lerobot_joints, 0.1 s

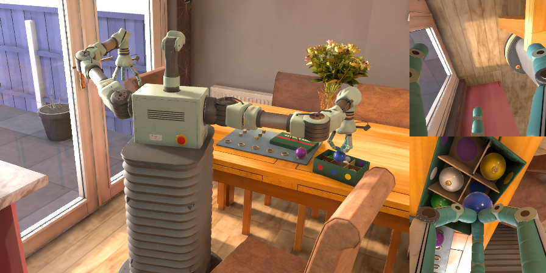R joints 89 113 -79 89 -134 125 -36, 168 -703 904, 0 0 -100, -85 53 0, 5, tips 0 -10 132, 8 5 132, -10 6 132. L joints 119 51 -102 76 -123 133 -113, 520 392 1043, 0 0 -100, 0 -100 0, 142, tips 0 82 147, 71 -41 147, -71 -41 147. Torso joints 258. Base. Camera -1516 -424 1619, 91 17 -38, 19 -98 1
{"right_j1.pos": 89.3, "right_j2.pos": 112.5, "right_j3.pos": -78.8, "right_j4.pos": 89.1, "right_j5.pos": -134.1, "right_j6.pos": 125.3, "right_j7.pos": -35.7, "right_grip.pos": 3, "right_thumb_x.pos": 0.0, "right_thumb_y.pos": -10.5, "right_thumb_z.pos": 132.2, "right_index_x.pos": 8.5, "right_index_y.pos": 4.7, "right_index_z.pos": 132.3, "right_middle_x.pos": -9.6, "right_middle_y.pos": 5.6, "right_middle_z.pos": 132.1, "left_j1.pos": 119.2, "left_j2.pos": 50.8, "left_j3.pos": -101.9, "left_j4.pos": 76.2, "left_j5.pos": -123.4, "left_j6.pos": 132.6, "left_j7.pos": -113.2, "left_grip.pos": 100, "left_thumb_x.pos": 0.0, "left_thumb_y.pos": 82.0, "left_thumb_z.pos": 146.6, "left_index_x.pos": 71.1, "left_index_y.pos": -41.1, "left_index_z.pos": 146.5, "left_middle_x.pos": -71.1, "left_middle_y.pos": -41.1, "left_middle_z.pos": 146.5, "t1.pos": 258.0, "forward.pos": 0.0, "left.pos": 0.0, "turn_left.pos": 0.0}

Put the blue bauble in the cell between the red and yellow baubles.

{"right_j1.pos": 93.9, "right_j2.pos": 113.2, "right_j3.pos": -87.6, "right_j4.pos": 90.0, "right_j5.pos": -131.5, "right_j6.pos": 118.1, "right_j7.pos": -31.4, "right_grip.pos": 0, "right_thumb_x.pos": 0.0, "right_thumb_y.pos": -8.3, "right_thumb_z.pos": 130.3, "right_index_x.pos": 5.4, "right_index_y.pos": 2.0, "right_index_z.pos": 130.2, "right_middle_x.pos": -5.8, "right_middle_y.pos": 2.7, "right_middle_z.pos": 129.2, "left_j1.pos": 119.2, "left_j2.pos": 50.8, "left_j3.pos": -101.9, "left_j4.pos": 76.2, "left_j5.pos": -123.4, "left_j6.pos": 132.6, "left_j7.pos": -113.2, "left_grip.pos": 100, "left_thumb_x.pos": 0.0, "left_thumb_y.pos": 82.0, "left_thumb_z.pos": 146.6, "left_index_x.pos": 71.1, "left_index_y.pos": -41.1, "left_index_z.pos": 146.5, "left_middle_x.pos": -71.1, "left_middle_y.pos": -41.1, "left_middle_z.pos": 146.5, "t1.pos": 258.0, "forward.pos": 0.0, "left.pos": 0.0, "turn_left.pos": 0.0}
